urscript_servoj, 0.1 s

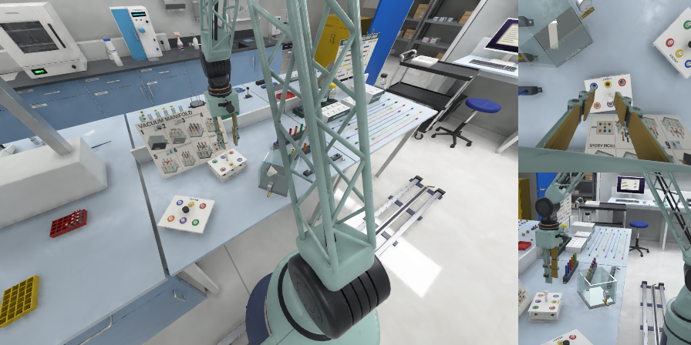R joints 6 28 113 -1 39 1, 697 -73 201, -1 -1 -100, 12 99 -1, 50. Torso joints 159. Base. Head -33 48. Camera 46 167 727, 57 -36 -74, -54 -84 0
servoj([0.1052, 0.4920, 1.9744, -0.0129, 0.6891, 0.0245])
rq_move(182)
set_torso([0.159])
set_base([0.000, 0.000, 0.0000])
set_head([-0.5675, 0.8351])

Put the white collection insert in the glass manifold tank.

servoj([0.0820, 0.5209, 1.9659, 0.0041, 0.6523, -0.1837])
